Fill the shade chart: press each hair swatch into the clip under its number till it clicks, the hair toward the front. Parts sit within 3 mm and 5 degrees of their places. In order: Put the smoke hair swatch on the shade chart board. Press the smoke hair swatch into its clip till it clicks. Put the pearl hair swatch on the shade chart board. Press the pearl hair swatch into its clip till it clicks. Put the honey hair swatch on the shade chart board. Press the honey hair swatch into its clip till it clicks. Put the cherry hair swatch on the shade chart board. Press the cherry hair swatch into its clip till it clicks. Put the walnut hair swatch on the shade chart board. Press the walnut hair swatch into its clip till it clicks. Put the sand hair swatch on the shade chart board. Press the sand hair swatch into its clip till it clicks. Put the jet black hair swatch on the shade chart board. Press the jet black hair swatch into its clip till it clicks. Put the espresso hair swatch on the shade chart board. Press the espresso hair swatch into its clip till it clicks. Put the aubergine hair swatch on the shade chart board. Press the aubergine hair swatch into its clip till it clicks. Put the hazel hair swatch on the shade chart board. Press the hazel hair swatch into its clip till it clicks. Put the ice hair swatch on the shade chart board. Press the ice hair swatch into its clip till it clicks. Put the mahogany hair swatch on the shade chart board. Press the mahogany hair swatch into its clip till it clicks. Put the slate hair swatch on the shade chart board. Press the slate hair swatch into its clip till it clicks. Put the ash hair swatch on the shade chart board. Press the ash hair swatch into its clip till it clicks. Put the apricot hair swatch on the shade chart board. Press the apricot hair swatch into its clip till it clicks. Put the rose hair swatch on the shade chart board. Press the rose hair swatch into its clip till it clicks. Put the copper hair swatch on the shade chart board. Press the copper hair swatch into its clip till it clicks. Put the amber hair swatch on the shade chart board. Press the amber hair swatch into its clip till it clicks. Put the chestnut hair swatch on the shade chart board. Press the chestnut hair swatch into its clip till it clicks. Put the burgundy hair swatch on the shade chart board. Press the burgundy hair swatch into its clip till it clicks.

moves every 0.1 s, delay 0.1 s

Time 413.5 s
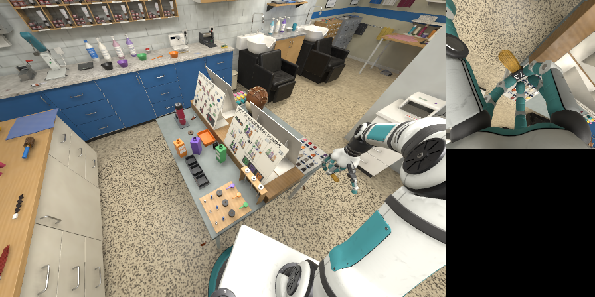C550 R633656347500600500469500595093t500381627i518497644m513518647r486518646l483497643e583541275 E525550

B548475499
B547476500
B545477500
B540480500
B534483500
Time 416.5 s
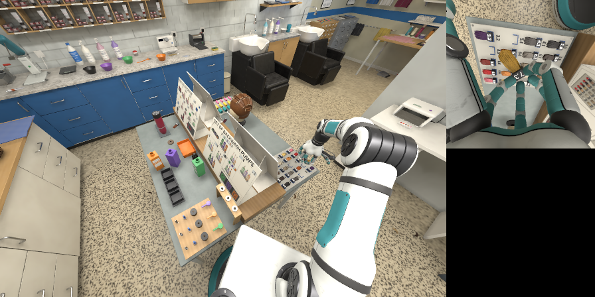C550 R624682383500600499402500522093t500381627i518497644m513518647r486518646l483497643e588565303 E525550

R495530522501469500500
R495534520501469500500
R495537519501470500500
R496540515501473500500
R498540511501476500500
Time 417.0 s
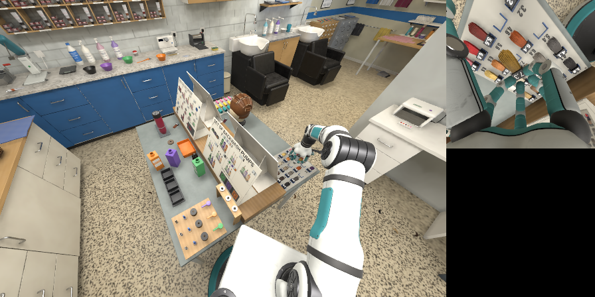C550 R621701395500600499406500465093t500381627i518497644m513518647r486518646l483497643e588583313 E525550

R499532505501484500500
R500522502501493500500
R500511500
R500505498
hold
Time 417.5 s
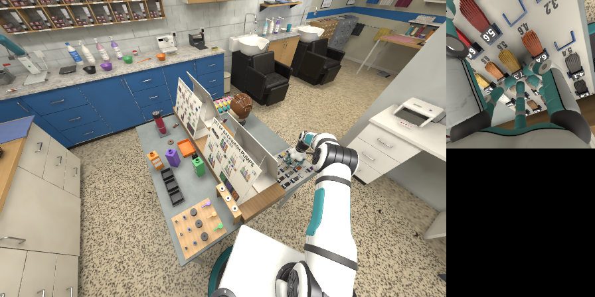C550 R620714398500600500415500447093t500381627i518497644m513518647r486518646l483497643e589596318 E525550

hold
R501499499
hold
hold
R500499499
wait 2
R499504498
R499509498
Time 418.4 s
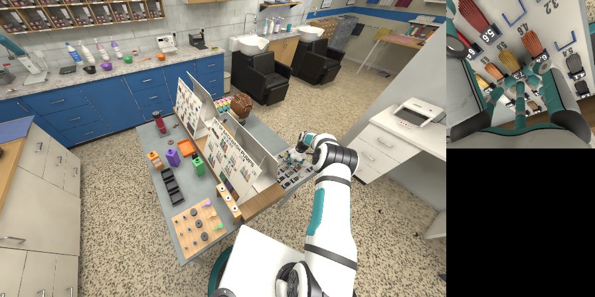C550 R620715398500600500415500447093t500381627i518497644m513518647r486518646l483497643e589596318 E525550

R499508498
R500503499
R500500499
hold
hold
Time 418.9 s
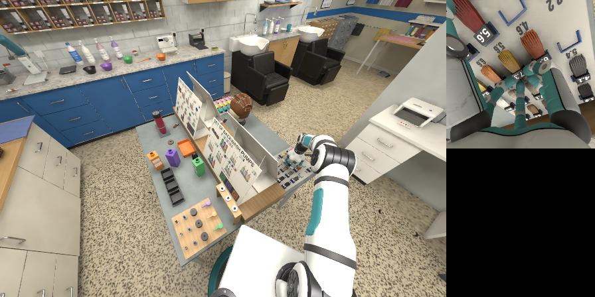C550 R620718398500600500415500447093t500381627i518497644m513518647r486518646l483497643e589598319 E525550

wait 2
Ri506498500l494498500
R501499499
Ri506498500l494498500
Ri506497499l494497499
Ri506497501l492496502
Ri508496503l489495503
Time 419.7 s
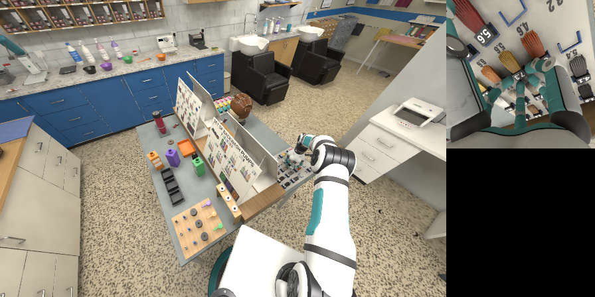C550 R620718398500600500415500447093t500381627i523495643m513518647r486518646l478495643e589598318 E525550

Ri509495504l488495505
hold
Ri508497504l491497504
Ri508499504l491499504
Ri508500504l492500504
Rl492501504
R500501498i508500503l491501504
